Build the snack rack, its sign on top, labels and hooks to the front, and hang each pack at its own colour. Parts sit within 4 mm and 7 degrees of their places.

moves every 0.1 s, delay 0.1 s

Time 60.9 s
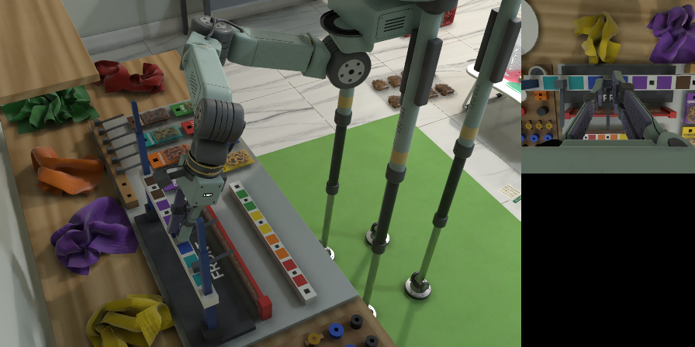C543 R459694424468594486457499590013e468649522

hold
hold
hold
hold
R500496500
R500492501
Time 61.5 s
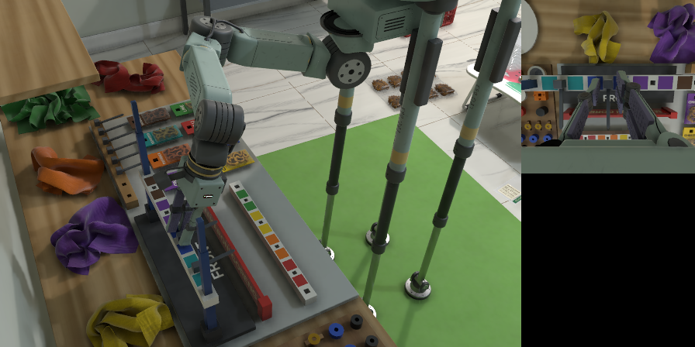C543 R459694424468594486457499590026e468650522

R500488505
R499485512
R498484526499500501500
R497487540
R496493549e490499548
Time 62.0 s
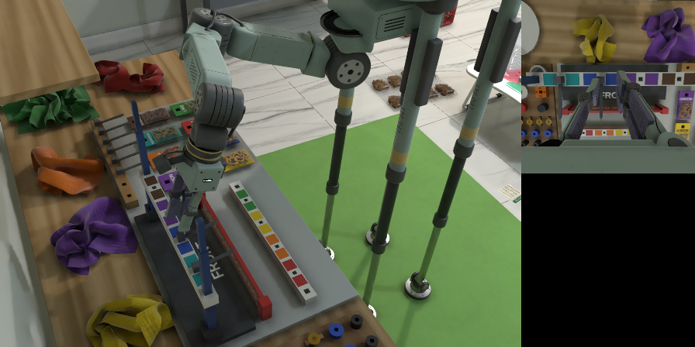C543 R459688430468594486457499590026e468646527

R496498551500500501500
R495505550
R493510550500500500500
R492516549500500500500
R491521548500500500500
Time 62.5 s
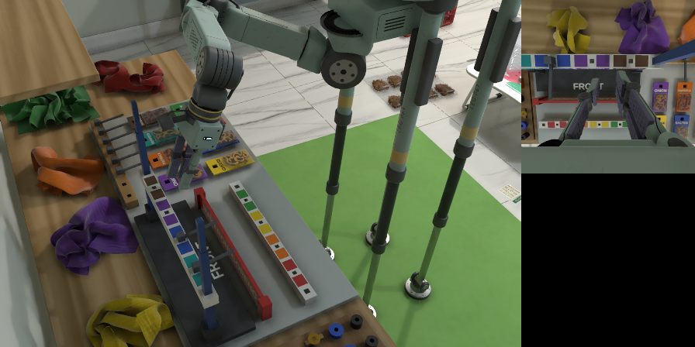C543 R456688457466593484457500590026e464647555

R487522545500500500500
R483522542500500501500e505521544
R477522539
R472520534500500500500
R465519532500500500500
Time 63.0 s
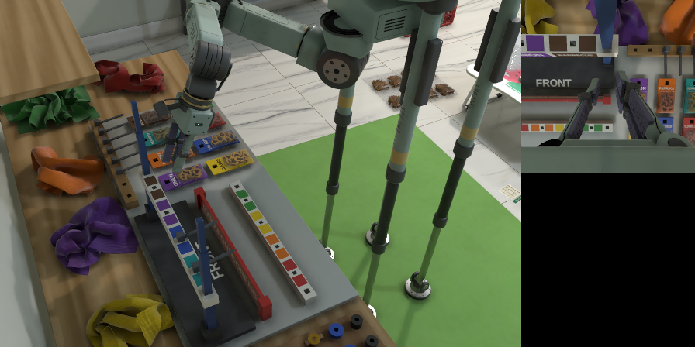C543 R448699481465592483456500590026e466657581

R461518529
R457518528500500501500
R457517526
R456516526
R459516524499500501500
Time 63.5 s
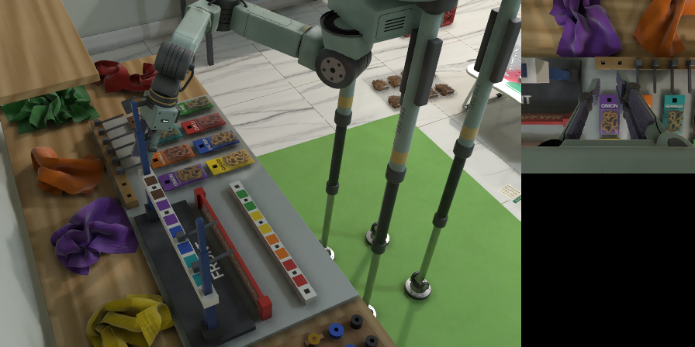C543 R427709497464592482456500590026e471667595

R464516521
R473516516
R484514509
R494513503
R499509500
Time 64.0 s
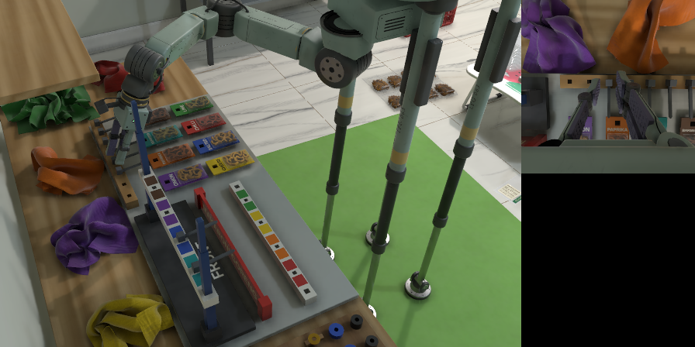C543 R410718507464591482456501590026e472673599

R500505500
hold
hold
hold
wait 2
R501504500500500501500
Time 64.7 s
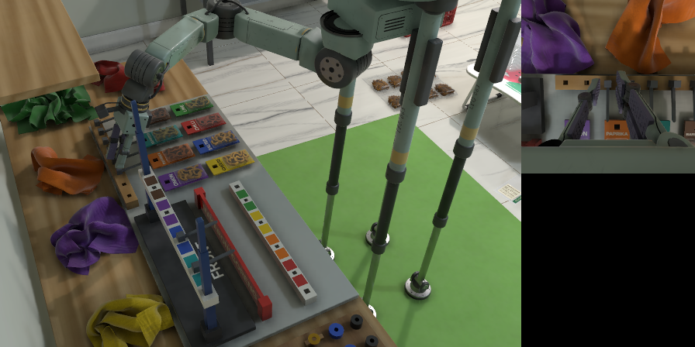C543 R410721507464591482456500590026e472674599

R501508500
R501512500
R500514500
R500512500
R500507500500501501474
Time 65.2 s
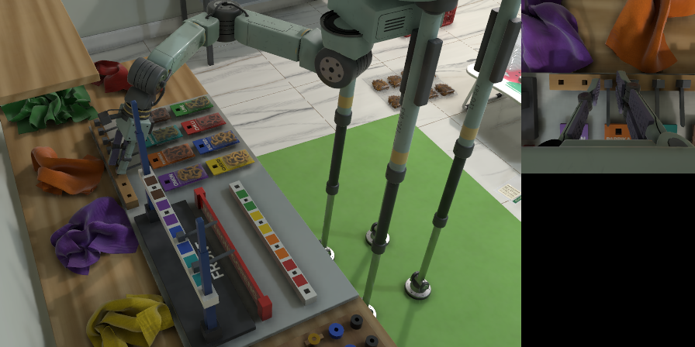C543 R410726507463591482456500590026e473677599

hold
R500500500500500500500
hold
hold
hold
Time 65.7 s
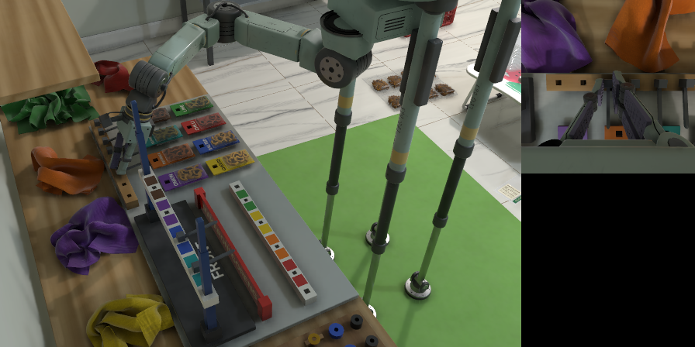C543 R410727507462591482456500590013e473678600

R500497500
R500493500
R501487500
R503481499
R510474497
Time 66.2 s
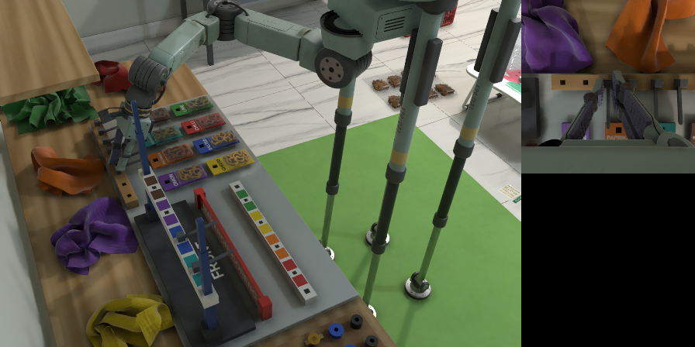C543 R410723507462591482456500590013e473676599

R518467495500500499500
R524462494
R528458492
R530457491501500499500
R530458490501500498500
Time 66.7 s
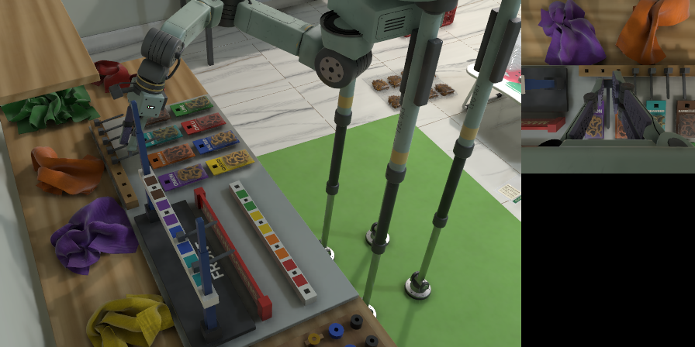C543 R422703504462591482457500590013e474666599

R530460487
R529464483e497480486
R528469478500499499500
R526474474501500498500
R525479469501500498500
